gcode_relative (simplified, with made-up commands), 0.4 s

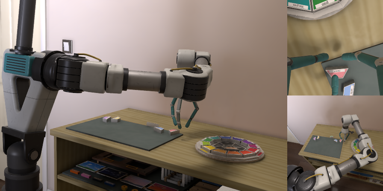R 600 -313 61, 0 0 -100, -67 74 0, 41, tips 0 -22 199, 19 11 199, -33 19 200. Base. Camera -776 -1072 494, 80 56 -19, 58 -81 4

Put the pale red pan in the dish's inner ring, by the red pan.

G91 G1 X3.6 Y17.6 Z-8.1 A-0.3 B0.1 C2.6 S41.3
